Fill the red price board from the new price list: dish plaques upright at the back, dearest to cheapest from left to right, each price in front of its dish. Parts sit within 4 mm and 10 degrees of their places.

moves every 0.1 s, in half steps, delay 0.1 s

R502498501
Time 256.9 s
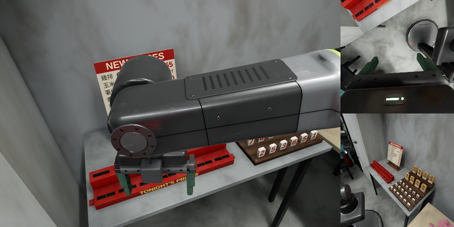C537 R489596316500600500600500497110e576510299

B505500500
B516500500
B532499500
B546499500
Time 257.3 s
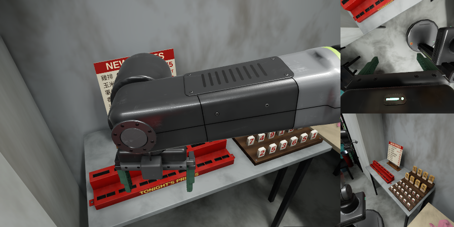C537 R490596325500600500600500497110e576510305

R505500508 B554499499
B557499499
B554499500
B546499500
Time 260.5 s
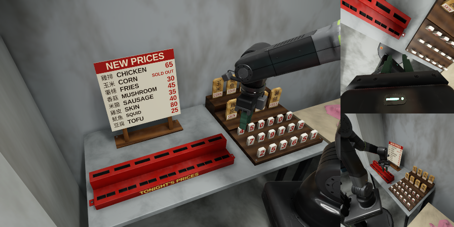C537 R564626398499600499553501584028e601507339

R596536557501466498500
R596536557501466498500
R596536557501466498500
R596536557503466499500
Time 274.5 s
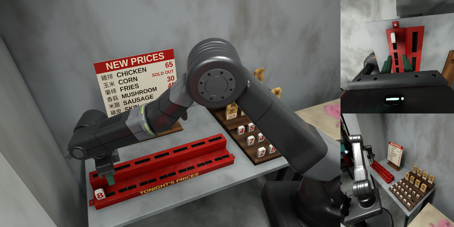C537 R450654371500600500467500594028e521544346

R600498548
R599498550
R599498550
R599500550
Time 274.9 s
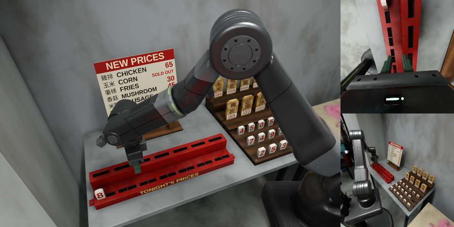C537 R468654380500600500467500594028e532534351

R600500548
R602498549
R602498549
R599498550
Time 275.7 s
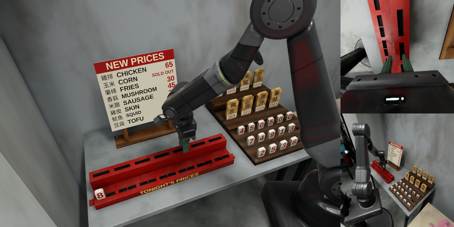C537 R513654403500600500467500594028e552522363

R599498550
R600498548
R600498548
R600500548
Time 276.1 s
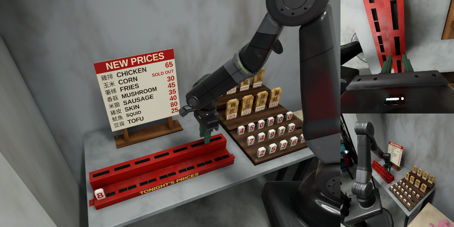C537 R531654412500600500467500594028e562519368

R599500550
R599502550
R600504548
R600506548
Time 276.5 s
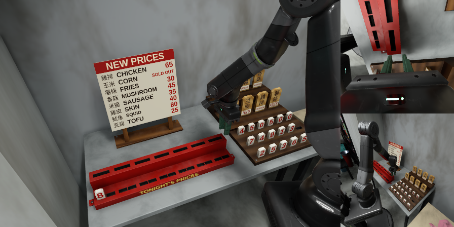C537 R552654423500600500467500594028e571518375

R600508548
R600508548
R599508550
R597510549
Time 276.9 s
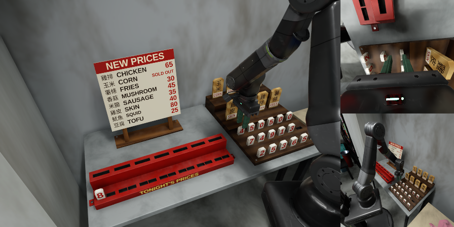C537 R576656435500600500467500594028e580520384

R590510544
R581510540
R565508532
R550508523
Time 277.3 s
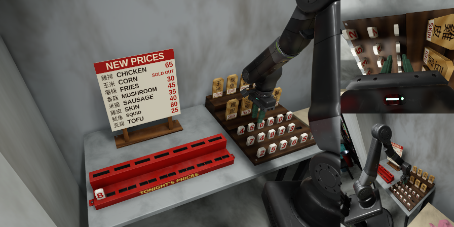C537 R592659443500600500467500594028e588522392

R529506514
R516504508
R506502502
hold
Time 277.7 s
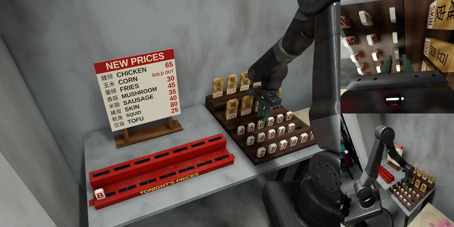C537 R595660445500600500467500594028e590524394

R499500497
hold
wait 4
R500498496
R499498494
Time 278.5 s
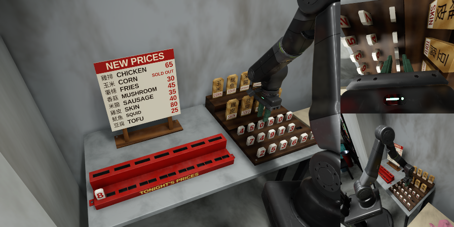C537 R595660445500600500467500594028e589524394

hold
hold
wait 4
R501510498
R500524500
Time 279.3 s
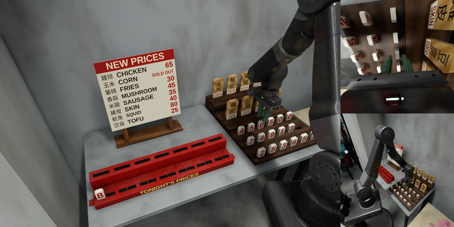C537 R595660444500600500467500594028e589524395

R500534500
R501538498
R502532497
R501522498
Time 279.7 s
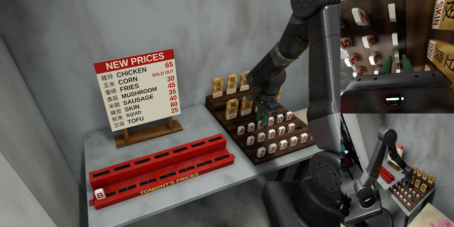C537 R595668445500600500467500594028e588528401

hold
hold
hold
R499500497500500500472
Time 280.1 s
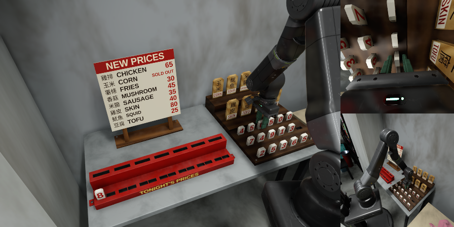C537 R595669445500600500467500594028e588529402

hold
hold
R501498498
hold
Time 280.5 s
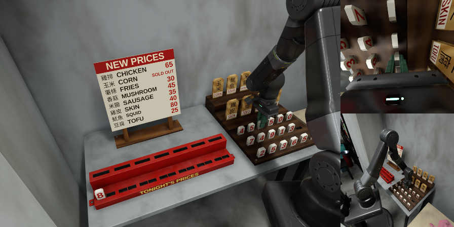C537 R595669445500600500467500594011e588529402

hold
R501494498
R501486498
R499464497
R497438498
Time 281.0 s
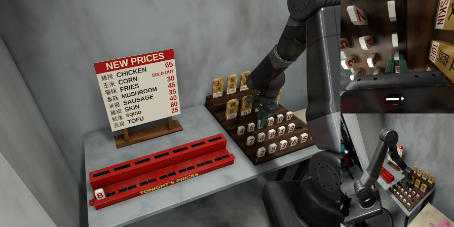C537 R594664444500600500467500594011e588527399

R488420492
R475414486
R459428478
R441454469
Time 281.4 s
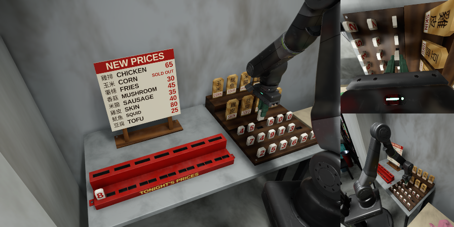C537 R589649442500600500467500595011e589518384

R425478458
R412492452
R404498450
R401500450
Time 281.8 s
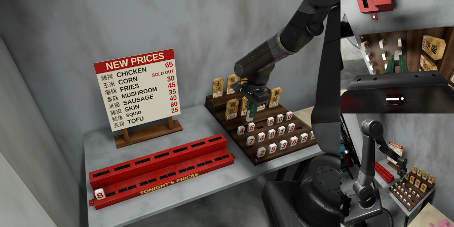C537 R569647431501600500467500594011e582516376

R401500448
R401500448
R401500448
R401500448
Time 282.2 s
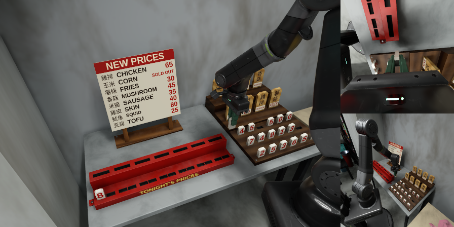C537 R550647421501600500467500594011e574515369

R399500447
R398500448
R399500449
R399500449
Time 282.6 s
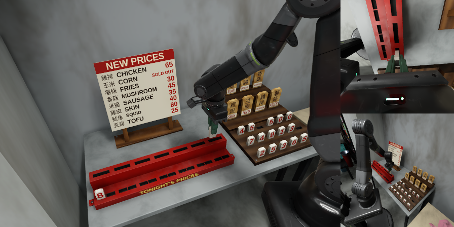C537 R526647409501600500467500594011e565517364

R401500448
R401500448
R402498449
R401498450
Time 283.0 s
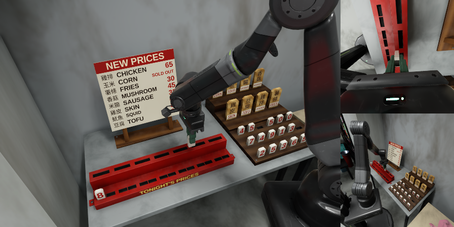C537 R504647398501600500467500594011e555520359

R399500449
R401500448
R402500449
R402500449
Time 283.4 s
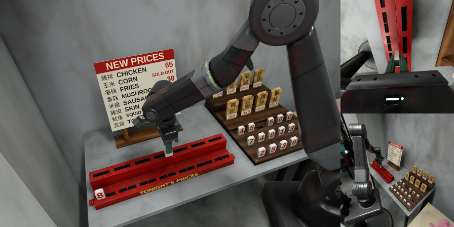C537 R485647388501600500467500594011e544525354

R401500450
R402504449
R402512449
R402520449
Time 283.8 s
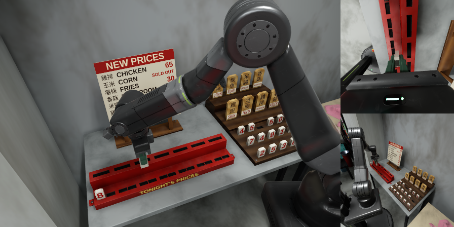C537 R464648376501600500467500595011e532533349

R404528453
R412534455
R427536462
R443534470
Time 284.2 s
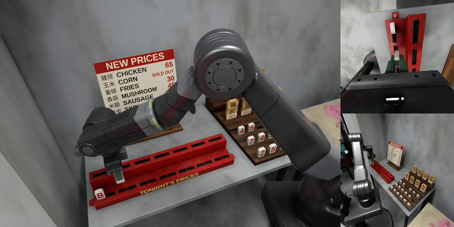C537 R445655367501600500467500594011e519546344

R463530481
R477524488
R490516493
R498508499
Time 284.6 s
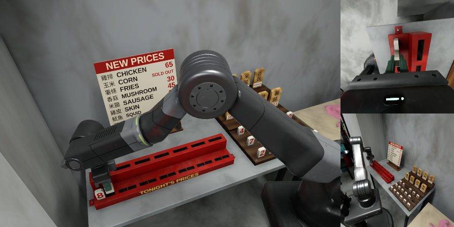C537 R438661363500600500467500594011e514552343

R502502501
hold
hold
R502498501
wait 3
R503498502
hold
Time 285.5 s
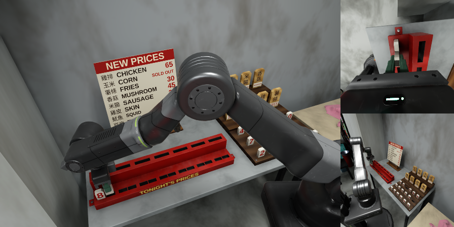C537 R438661363500600500467500594011e514553343

R503498502
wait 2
R502500501
R502504501
R502508501
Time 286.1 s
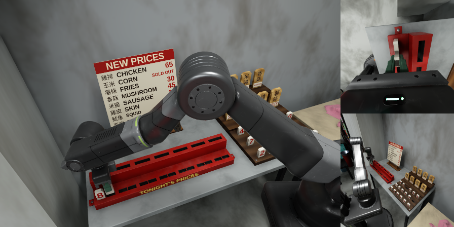C537 R439662364500600500467500594011e514553343

R502510501
R502510501
R502510501
R503510499
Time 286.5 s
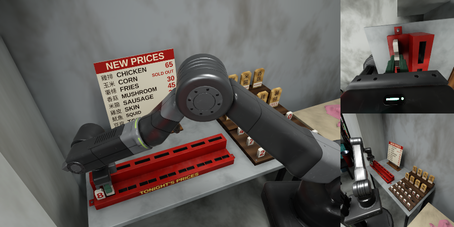C537 R439664364500600500467500594011e513554343

R503510499
R502514501
R502510501
R502508501500500500517
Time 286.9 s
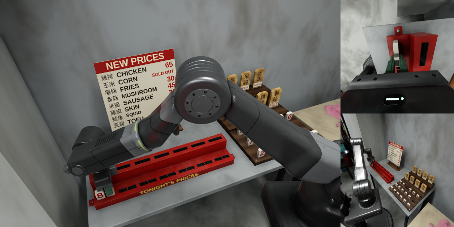C537 R439667364500600500467500594011e512555343

hold
hold
hold
hold
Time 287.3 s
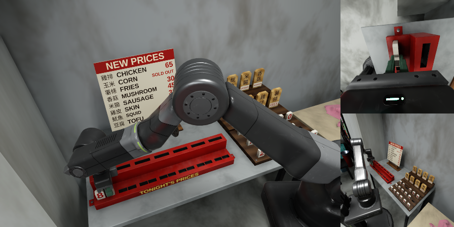C537 R439667364501600500467500594028e512556343

hold
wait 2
R503490499
R503478499
R506454502
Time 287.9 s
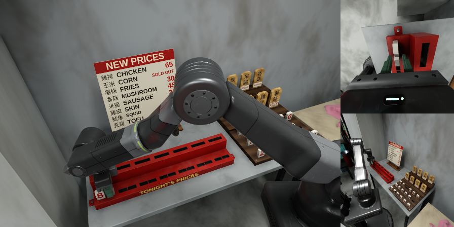C537 R439664364501600500467500594028e513554343

R511438505
R526446507
R541466510
R560482517
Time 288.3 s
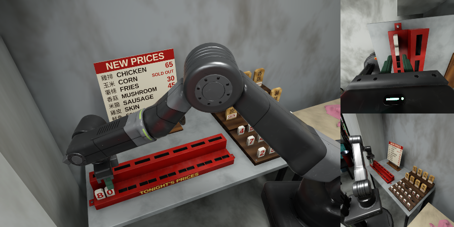C537 R444655365500600500467500594028e519546344

R579492522
R594498528
R603500529
R607500529
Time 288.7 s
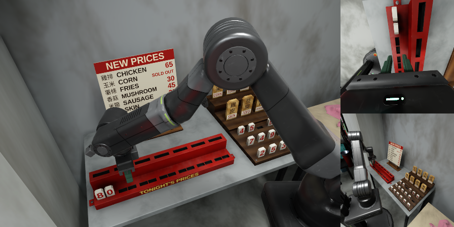C537 R462655371500600500467500594028e529536346

R609498530500500500500
R608498532
R608498532
R609498530
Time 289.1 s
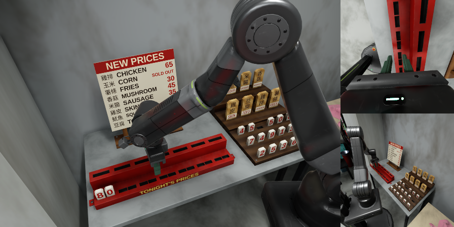C537 R485654377500600500467500594028e541527350

R609498530
R609500530
R609500530
R609498530
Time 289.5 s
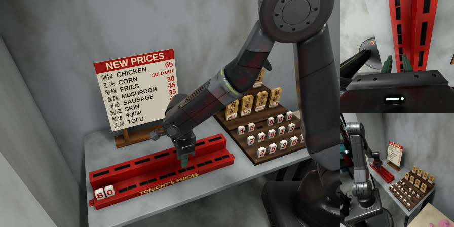C537 R508654384500600500467500594028e553520353

R609498530
R609500530
R609500530
R609498530
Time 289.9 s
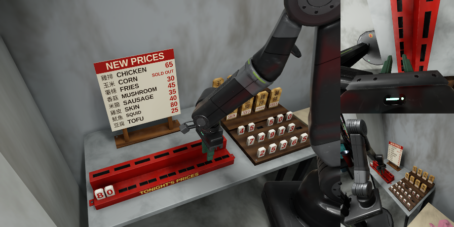C537 R534654392500600500467500594028e564516357

R607498529
R607500529
R609500530
R609500530
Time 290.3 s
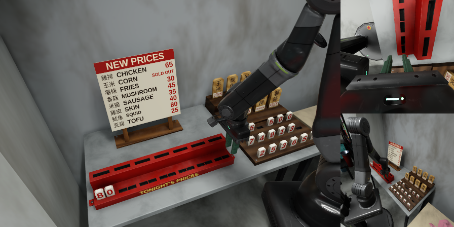C537 R555654397500600499467500594028e574513361

R608500532
R608502532
R609504530
R608506532
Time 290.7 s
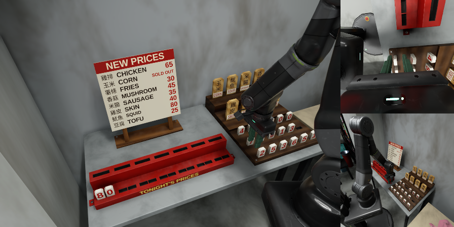C537 R577655404499600499467500594028e584512366

R608508532
R608510532
R606510531
R600510529
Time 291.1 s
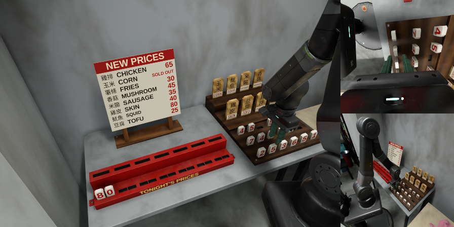C537 R600657410499600499467500594028e593514374

R591508528
R574508522
R554508516
R534508510
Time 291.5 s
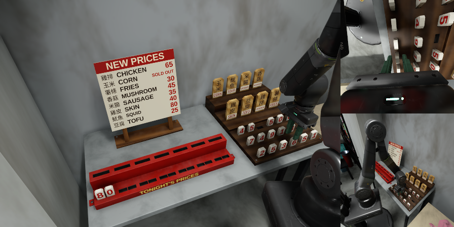C537 R617659415500600500467500594028e601516381

R519506507
hold
hold
hold
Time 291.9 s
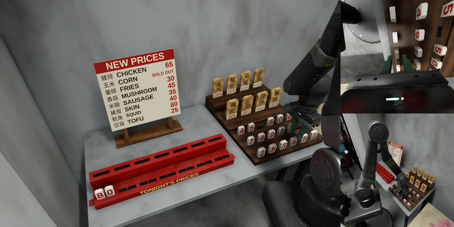C537 R619660416500600500467500594028e602516382

hold
hold
R499500497
R498502496
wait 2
